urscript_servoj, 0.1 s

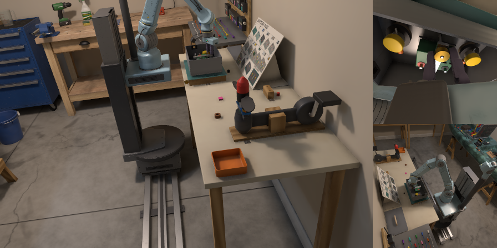R joints 40 22 15 121 -21 45 -59, 425 -190 953, 0 0 -100, 47 -88 0, 24. Torso joints 499. Base. Camera 226 -1924 1539, 1 85 -52, 99 -7 -11
servoj([0.6948, 0.3777, 0.2648, 2.1073, -0.3622, 0.7892, -1.0233])
rq_move(169)
set_torso([0.499])
set_base([0.000, 0.000, 0.0000])

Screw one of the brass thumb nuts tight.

servoj([0.5882, 0.3787, 0.1447, 2.0919, -0.2900, 0.7911, -0.6157])
rq_move(255)
set_base([0.000, 0.000, 0.0001])
